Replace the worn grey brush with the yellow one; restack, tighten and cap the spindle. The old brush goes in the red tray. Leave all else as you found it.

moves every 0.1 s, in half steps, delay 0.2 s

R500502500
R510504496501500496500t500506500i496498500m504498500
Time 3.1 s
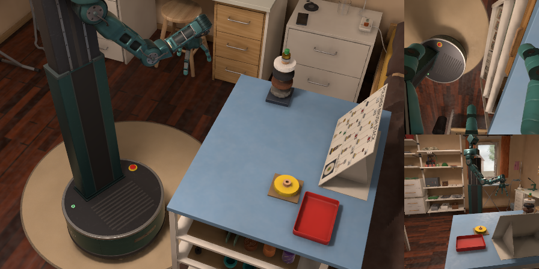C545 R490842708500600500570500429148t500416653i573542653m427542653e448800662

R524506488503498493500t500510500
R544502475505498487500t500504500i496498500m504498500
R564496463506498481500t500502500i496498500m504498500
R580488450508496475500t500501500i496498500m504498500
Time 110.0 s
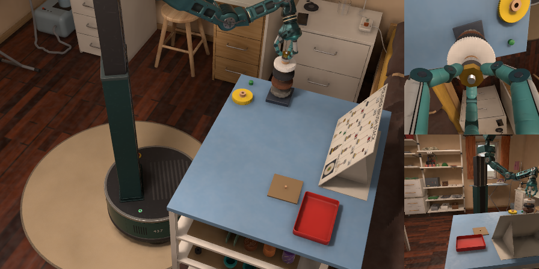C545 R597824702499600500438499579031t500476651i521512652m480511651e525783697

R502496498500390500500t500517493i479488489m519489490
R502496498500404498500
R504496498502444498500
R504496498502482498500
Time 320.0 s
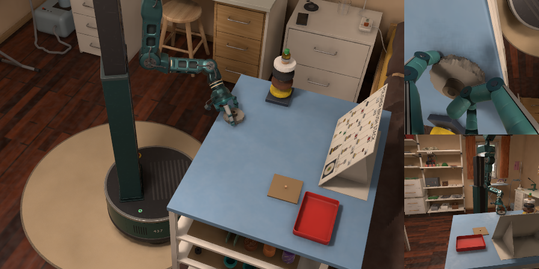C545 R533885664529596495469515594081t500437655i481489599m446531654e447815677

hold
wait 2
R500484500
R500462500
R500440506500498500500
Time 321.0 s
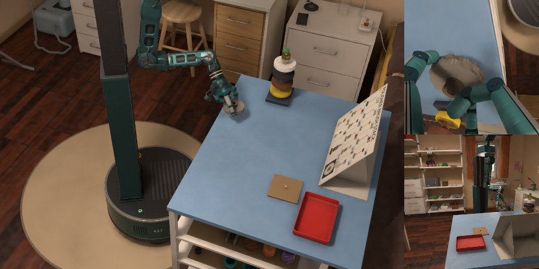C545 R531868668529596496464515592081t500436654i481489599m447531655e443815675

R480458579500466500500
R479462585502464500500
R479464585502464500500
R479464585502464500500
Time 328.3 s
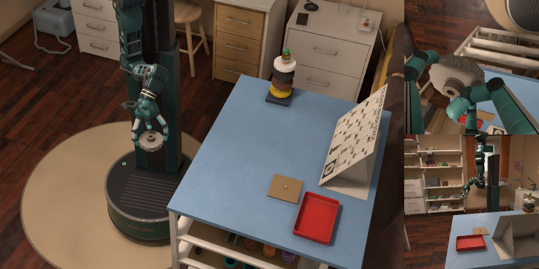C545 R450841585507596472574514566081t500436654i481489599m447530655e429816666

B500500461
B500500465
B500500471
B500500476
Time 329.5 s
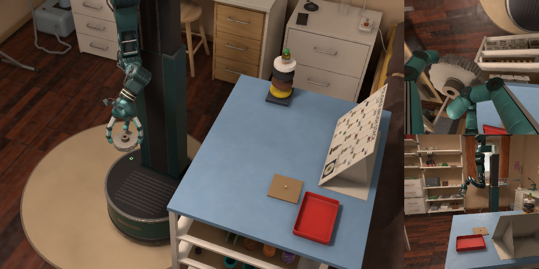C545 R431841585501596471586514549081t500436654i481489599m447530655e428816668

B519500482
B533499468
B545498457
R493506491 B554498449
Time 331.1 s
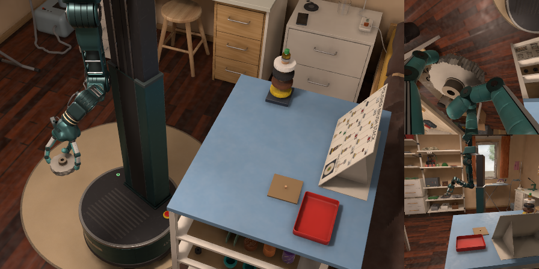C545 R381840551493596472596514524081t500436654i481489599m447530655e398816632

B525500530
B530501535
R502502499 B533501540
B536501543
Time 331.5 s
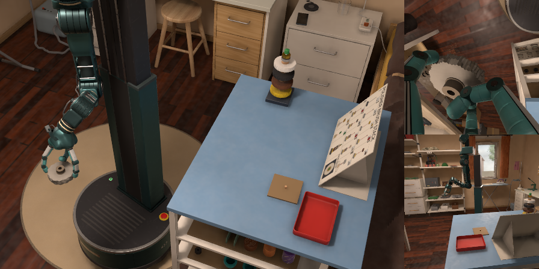C545 R381841540495596471594514532081t500436654i481489599m447530655e392816622

B540502547
B544502552
B547502554
B551503558
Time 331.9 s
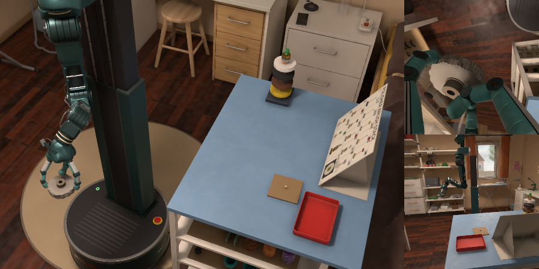C545 R384841526499596471589514543081t500436654i481489599m447530655e386816611

B553503562
B556503564
R500502500 B559504567
B562504572
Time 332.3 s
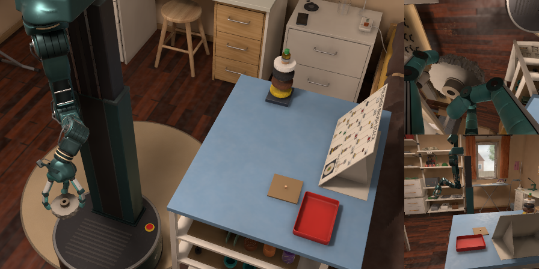C545 R392841501505596472578514561081t500436654i481489599m447530655e376816583

B563504573
B565505575
B566505578
B567505580
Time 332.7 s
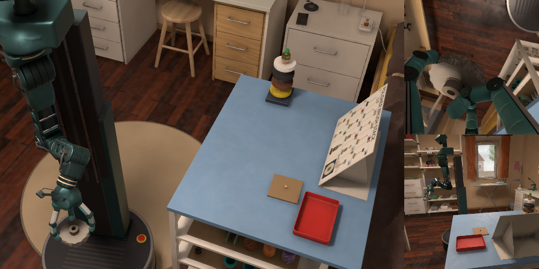C545 R406841476511596473563514577081t500436654i481489599m447530655e370815554

B570506581
B572506583
R506502505 B573506581
B573506582
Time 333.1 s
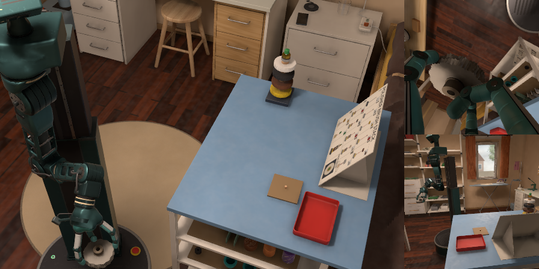C545 R425841458517596476544514589081t500436654i481489599m447530655e372815530

B574506584
B575506584
B575507585
B574507585
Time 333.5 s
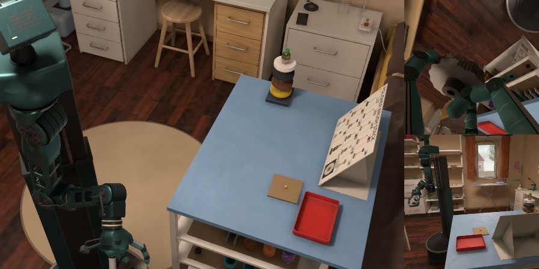C545 R452840441522596481520514597081t500436654i481489599m447530655e383815497

B574507583
B574506582
B573506582
B571506581
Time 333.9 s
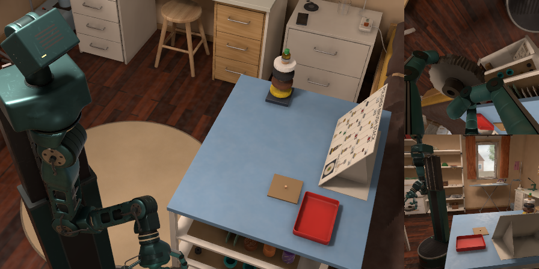C545 R488841431527596489491514599081t500436654i481489599m447530655e411816461

B570506580
B568506577
B566506576
B565506573
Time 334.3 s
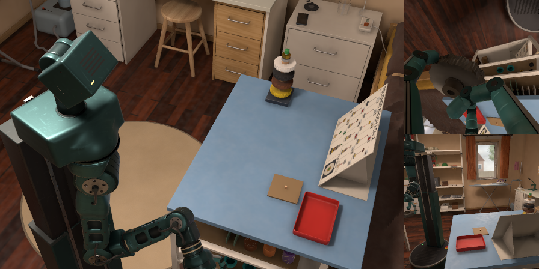C545 R519841431529596496467514593081t500436654i481489599m447530655e437816440

B563505569
B560504565
B558504563
B556504561
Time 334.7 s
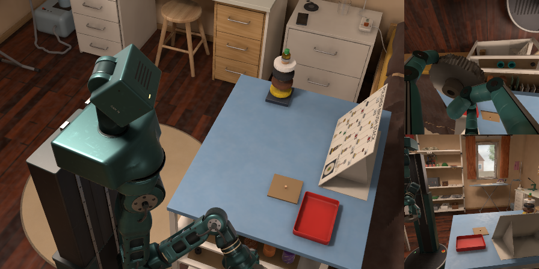C545 R547841437529596503446514583081t500436654i481489599m447530655e465816428

R500500500 B553503557
B549503552
B546503549
B543502545
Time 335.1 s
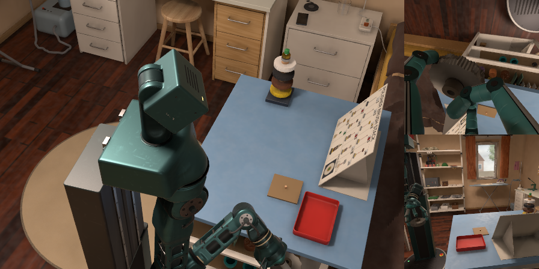C545 R568841447528596508432514572081t500436654i481489599m447530655e489816423

B539502540
B536502538
B533501533
B529501527
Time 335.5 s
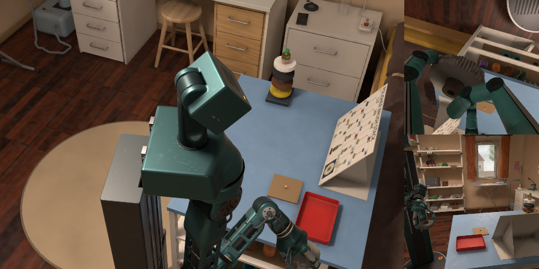C545 R583841458526596512422514561081t500436654i481489599m447530655e508816422

B524501524
B521500520
B517500515
R498498499 B513500512
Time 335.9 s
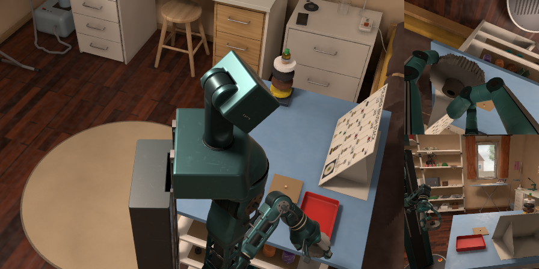C545 R591841465525596514417514554081t500436654i481489599m447530655e520816423

B508500509
B504500506
hold
hold
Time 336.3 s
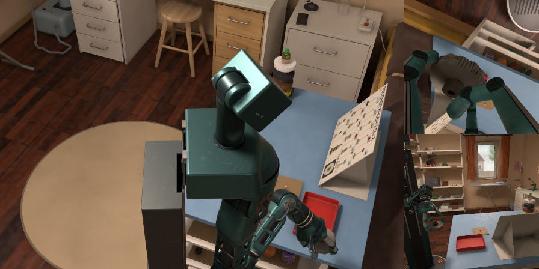C545 R595841467525596515416514552081t500436654i481489599m447530655e524816424

hold
hold
hold
hold
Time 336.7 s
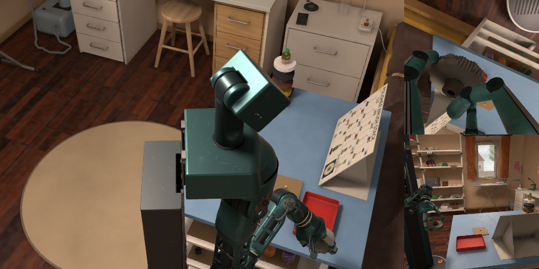C545 R594841467525596515415514551081t500436654i481489599m447530655e524816424

hold
hold
R500496500
R500490500e500490500
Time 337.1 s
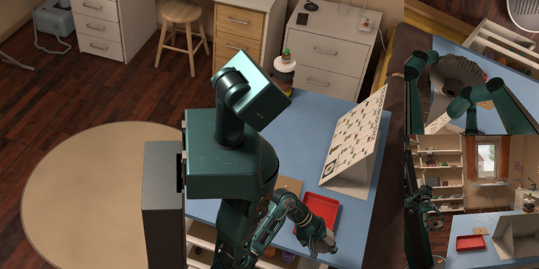C545 R594841467525596515415514551081t500436654i481489599m447530655e524816424

R500490500e498488499
hold
hold
hold
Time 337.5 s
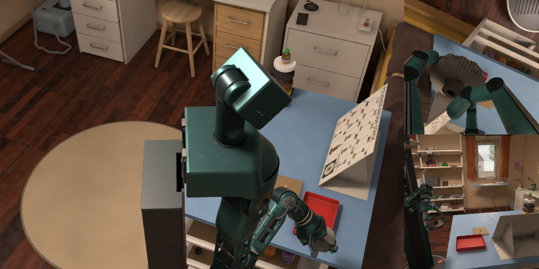C545 R594840467525596515415514551081t500436654i481489599m447530655e524814424

R505502518
R510508540500504500500
R515520567500508500500
R519530588500510500500
R521536598500512500500
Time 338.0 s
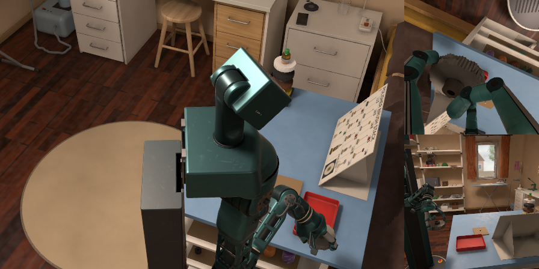C545 R596841473525596514416514553081t500436654i481489599m447530655e529815429

R522536596500514500500
R522536596502514501500
R522536596502512501500
R521536592500512500500
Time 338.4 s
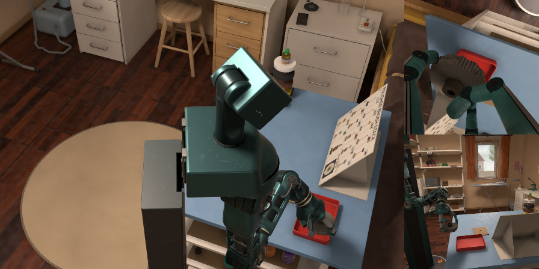C545 R600849494527596511422515561081t500436654i481489599m447530655e540813446

R519540586501512498500
R514552566503508499500
R508560544502504501500
R505552522
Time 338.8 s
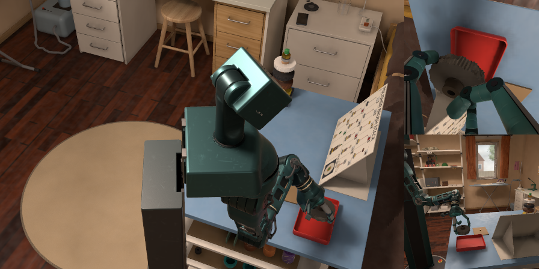C545 R605858514528596509428515568081t500436654i481489599m447530655e547808462

R501534507
R498518499
R498504499500502500500
R500500500
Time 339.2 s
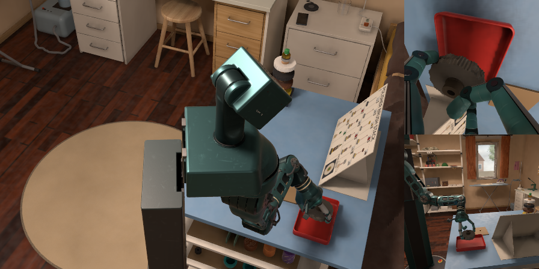C545 R605868518527596509429514569081t500436654i481489599m447530655e548806466

hold
hold
hold
hold
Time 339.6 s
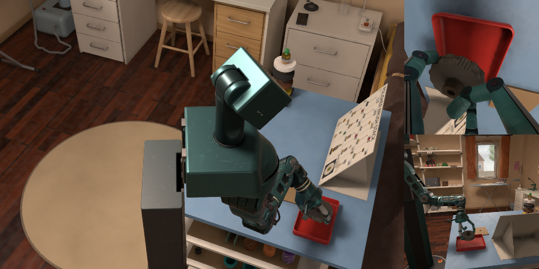C545 R605868518527596508429514569081t500436654i481489599m447530655e549805467

R499498497
R499496497
hold
hold
hold
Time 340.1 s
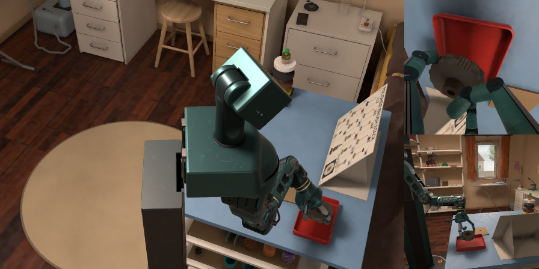C545 R605868518527596508429514569081t500436654i481489599m447530655e548806466

R499514502
R498530504500498500500
R497542503
R497548503
R497548501
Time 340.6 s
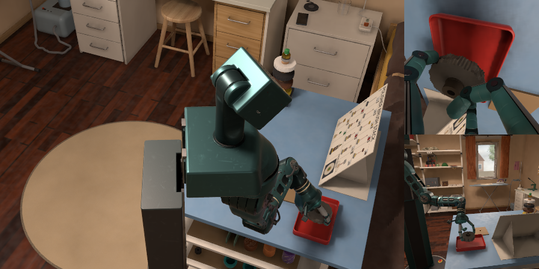C545 R605871518527596509429514569081t500436654i481489599m447530655e549805467

R500542500
R500528500
R500516500
hold
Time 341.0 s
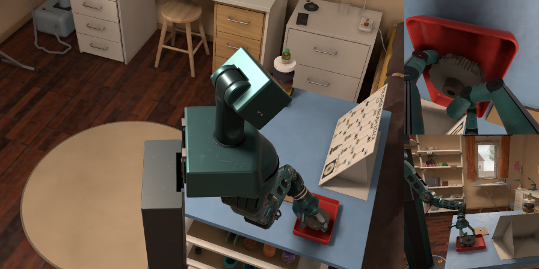C545 R605881518527596508429514568081t500436654i481489599m447530655e550803470

hold
hold
hold
Rt500491497m491505499
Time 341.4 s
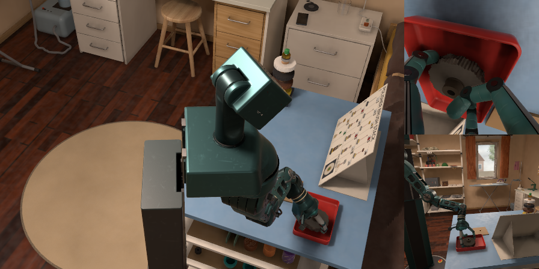C545 R605883518527596509429514569081t500436654i481489599m447530655e551803471

Rm489506499
Rm487507498
R500502500m493504498
Rt500499499m500500499
Rm503498499
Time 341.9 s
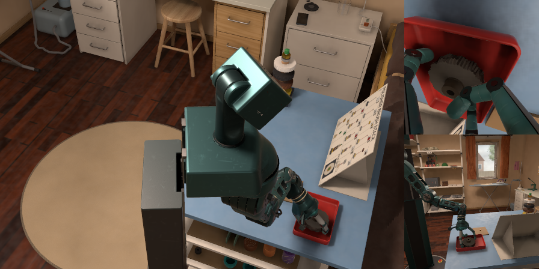C545 R605883518527596509429514569093t500428651i481489599m438536654e551803471

Rm504498500
hold
Rm501499500
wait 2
R500482500
R500462500
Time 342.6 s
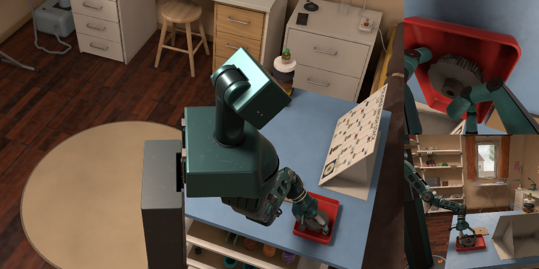C545 R605884518527596509429514569093t500427650i481489599m440535653e551802472

R501442498
R499428497
R494422493
R488422488
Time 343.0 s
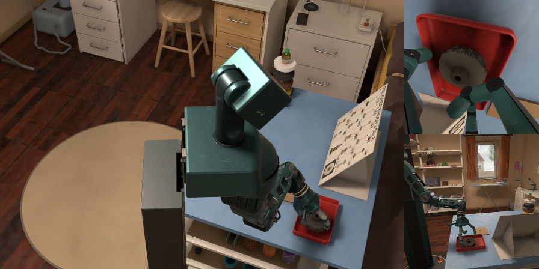C545 R605872518527596509429514569093t500427650i481489599m440535653e548805467

R479428475
R466438460
R456450447
R450458441
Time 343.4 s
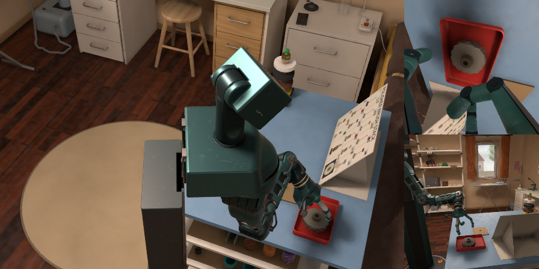C545 R600856513527596509429514569093t500427650i481489599m440535653e544809460

R450464441
R456470447
R468480461
R481488476
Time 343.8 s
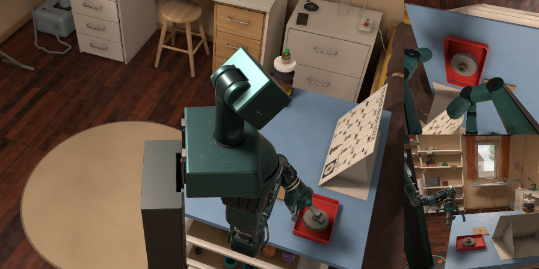C545 R590848501528596509429514569093t500427650i481489599m440535653e538813448

R492494490
hold
R500500500
hold
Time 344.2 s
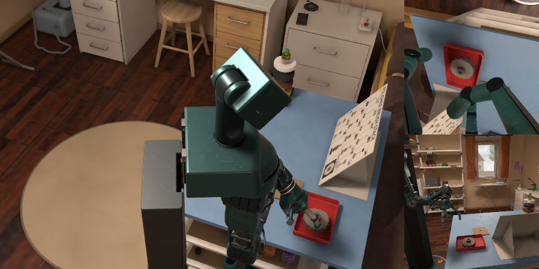C545 R587846497527596509429514569093t500427650i481489599m440535653e537814446

hold
hold
hold
hold
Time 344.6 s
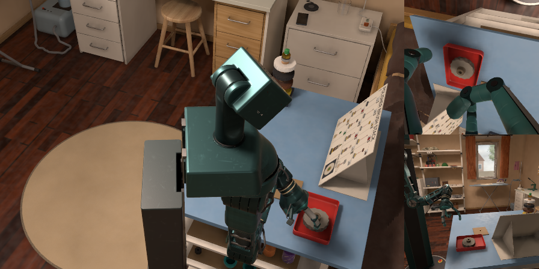C545 R587846497527596509429514569093t500427650i481489599m440535653e537814446

hold
hold
hold
hold
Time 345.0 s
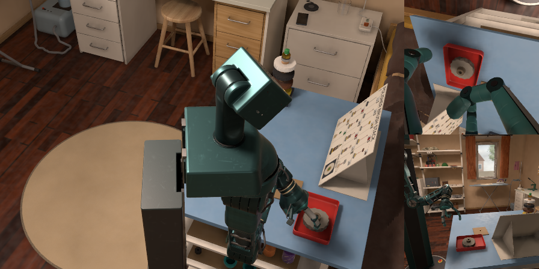C545 R587846497527596509429514569093t500427650i481489599m440535653e537814446

done
